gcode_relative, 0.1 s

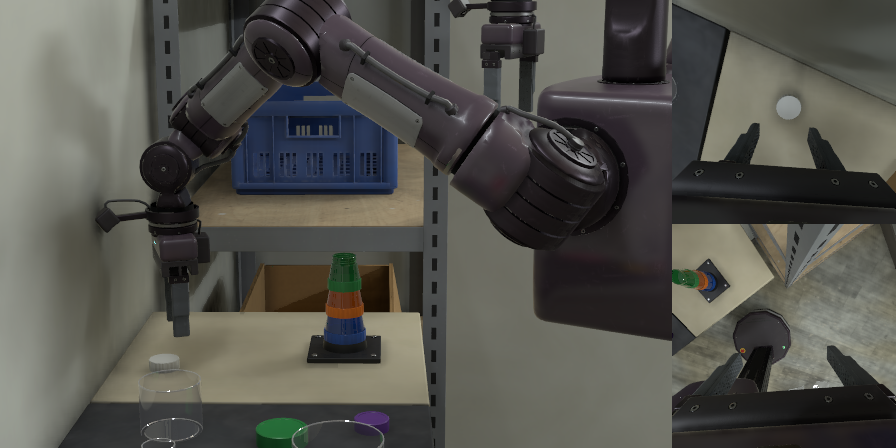R 302 -224 323, 0 0 -100, 0 -100 0, 110. L 593 186 68, -1 0 -100, 73 -68 0, 62. Base. Camera -328 1260 504, 52 -83 -21, -85 -53 -1

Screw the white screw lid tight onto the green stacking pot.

T1 G91 G1 X0.2 Y0.5 Z0.1
T2 G91 G1 X3.6 Y4.0 Z-5.4 A0.1 B0.0 C1.9 S62.2
